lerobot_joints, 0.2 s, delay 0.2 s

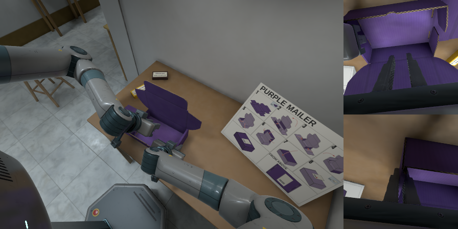R joints 58 20 -116 111 8 -77 103, 498 -17 842, 58 13 -80, -24 97 -1, 8. L joints 49 28 -93 129 18 -105 109, 466 102 941, 51 10 -86, -24 97 -3, 28. Torso joints 897. Base. Camera 293 -213 1568, 35 40 -84, 72 -69 -3
{"right_j1.pos": 57.6, "right_j2.pos": 19.9, "right_j3.pos": -115.8, "right_j4.pos": 111.1, "right_j5.pos": 8.2, "right_j6.pos": -77.2, "right_j7.pos": 102.6, "right_grip.pos": 6, "left_j1.pos": 49.4, "left_j2.pos": 28.1, "left_j3.pos": -93.2, "left_j4.pos": 129.0, "left_j5.pos": 18.0, "left_j6.pos": -105.4, "left_j7.pos": 109.0, "left_grip.pos": 22, "t1.pos": 896.7, "forward.pos": 0.0, "left.pos": 0.0, "turn_left.pos": 0.0}

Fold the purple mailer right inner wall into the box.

{"right_j1.pos": 57.2, "right_j2.pos": 19.2, "right_j3.pos": -116.1, "right_j4.pos": 110.0, "right_j5.pos": 8.5, "right_j6.pos": -77.9, "right_j7.pos": 102.4, "right_grip.pos": 4, "left_j1.pos": 52.4, "left_j2.pos": 22.6, "left_j3.pos": -81.0, "left_j4.pos": 114.4, "left_j5.pos": 44.5, "left_j6.pos": -96.6, "left_j7.pos": 99.7, "left_grip.pos": 22, "t1.pos": 896.2, "forward.pos": 0.0, "left.pos": -0.1, "turn_left.pos": 0.0}
